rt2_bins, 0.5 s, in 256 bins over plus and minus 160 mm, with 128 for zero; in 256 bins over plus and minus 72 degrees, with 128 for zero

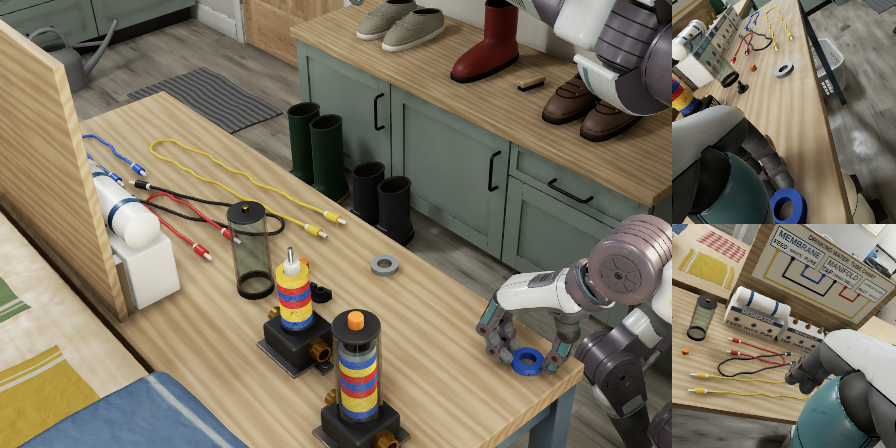R 450 -401 344, 0 0 -100, 99 -16 0, 119, tips 21 -14 152, 30 130 154, 6 130 155. L 554 135 20, 1 1 -100, -50 86 0, 36, tips 21 -29 153, 30 -85 155, 6 -85 154. Camera 1127 786 859, -34 -74 -59, -89 45 -5

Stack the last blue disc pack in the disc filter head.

0 128 128 128 128 128 128 0 128 128 128 128 128 128 128 128 128 148 114 159 128 128 128 212 128 128 128 128 128 128 128 129 128
